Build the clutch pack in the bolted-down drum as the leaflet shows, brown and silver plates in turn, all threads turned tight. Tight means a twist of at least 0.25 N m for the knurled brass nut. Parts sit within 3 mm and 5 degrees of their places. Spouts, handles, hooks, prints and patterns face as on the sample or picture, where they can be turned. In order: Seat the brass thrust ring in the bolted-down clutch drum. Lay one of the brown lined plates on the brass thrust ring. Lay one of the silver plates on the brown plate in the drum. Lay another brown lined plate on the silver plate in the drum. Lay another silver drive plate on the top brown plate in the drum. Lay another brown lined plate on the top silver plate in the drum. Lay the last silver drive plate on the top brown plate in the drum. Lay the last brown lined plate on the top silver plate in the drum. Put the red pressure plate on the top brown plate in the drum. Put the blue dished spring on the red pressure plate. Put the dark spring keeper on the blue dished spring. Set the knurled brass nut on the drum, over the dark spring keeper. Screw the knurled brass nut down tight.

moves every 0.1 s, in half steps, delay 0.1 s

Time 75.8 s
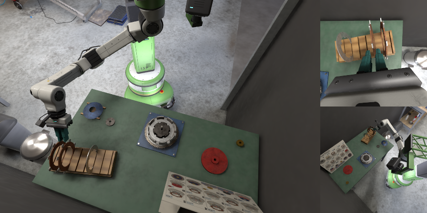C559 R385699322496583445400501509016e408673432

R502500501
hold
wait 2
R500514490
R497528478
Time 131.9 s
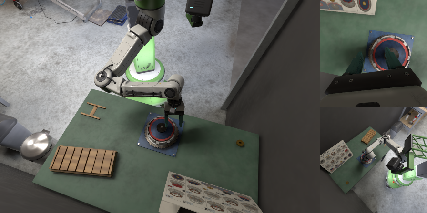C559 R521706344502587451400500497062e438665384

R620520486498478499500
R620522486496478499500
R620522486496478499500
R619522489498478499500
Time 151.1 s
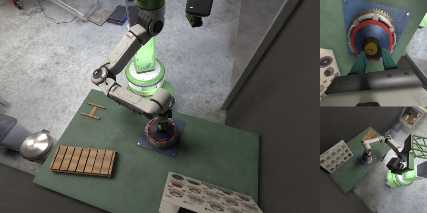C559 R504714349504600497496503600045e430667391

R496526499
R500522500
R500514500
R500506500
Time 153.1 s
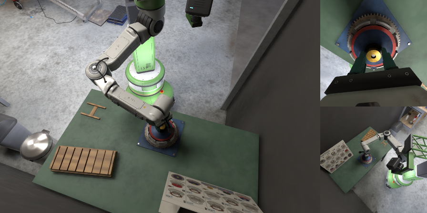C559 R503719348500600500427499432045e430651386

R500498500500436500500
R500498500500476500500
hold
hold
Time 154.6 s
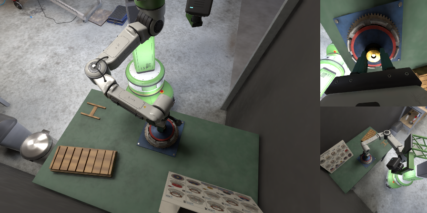C559 R503719348500600499466499406037e430649385

R500500500500606498500
R500500500500612498500
R500500500500614500500e498528509
R500500500500608500500
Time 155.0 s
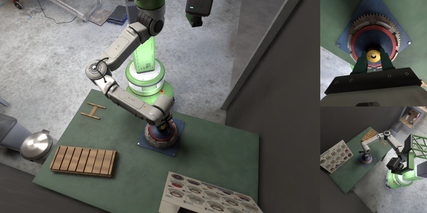C559 R503719348500600499413499450037e430653386

R500500500500584500500
R500500500500556500500
R500500500500474500500
hold
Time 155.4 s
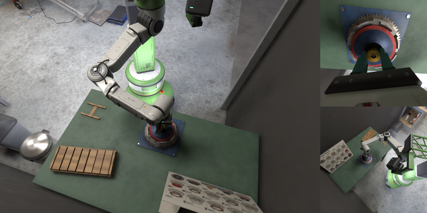C559 R503719348499600500400499508037e430657387

hold
hold
hold
R500500500500542500500
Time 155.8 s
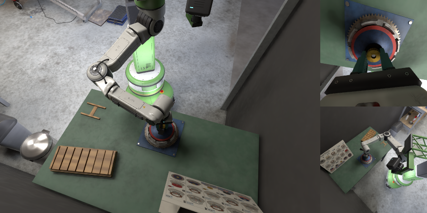C559 R503719348500600500401500490036e430655387

R500500500500580500500e501522506
R500500500500566500500
hold
hold
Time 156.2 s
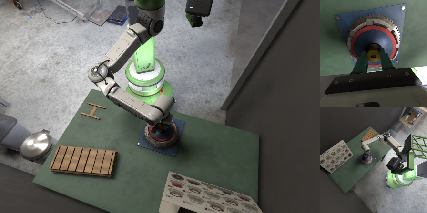C559 R503719348500600500404500526036e430658387

R500500500500504500500
hold
R500500500500504500520
hold
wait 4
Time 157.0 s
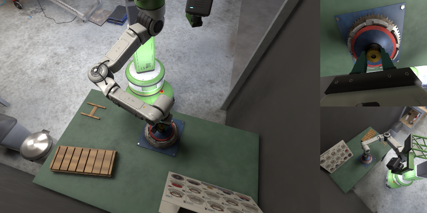C559 R503719348500600500404500528044e430658387

R500498502
hold
R500494500
R500476500
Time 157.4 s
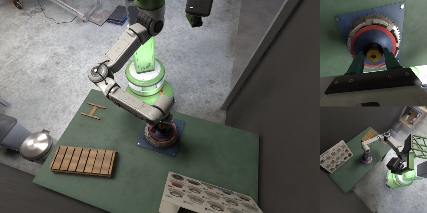C559 R503719348500600500404500528056e430658387

R499456504498500500500
R497440513487500499500
R496434524479500497500
R496440532472500497500
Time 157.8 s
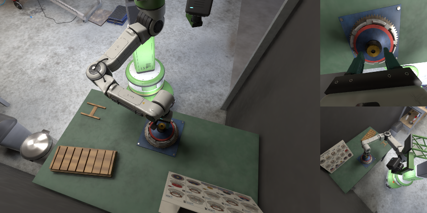C559 R503711349500600496404501528056e428654388

R497450536470500497500
R496460534472500497500
R497468528476500496500
R498480515485500498500
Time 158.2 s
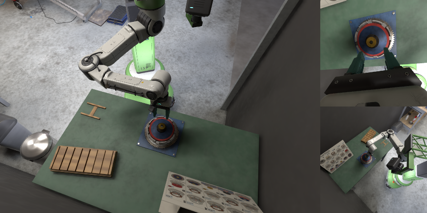C559 R502701355502598478404508528056e421649393

R500490506
hold
hold
hold
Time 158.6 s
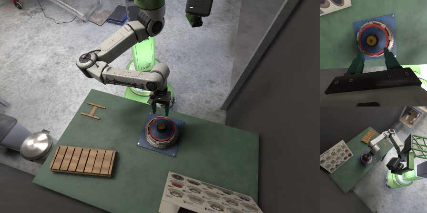C559 R501697358503595469404512527056e419648395

hold
hold
hold
R500500502
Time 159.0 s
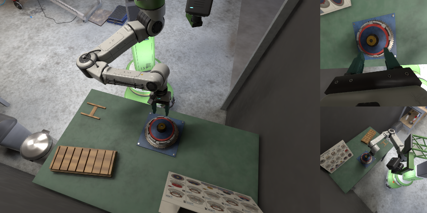C559 R501698358503595469404512527056e419648395

hold
hold
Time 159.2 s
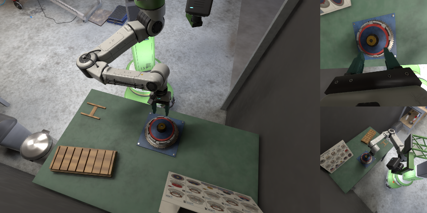C559 R501698358503595469404512527056e419648395

R500500500
done
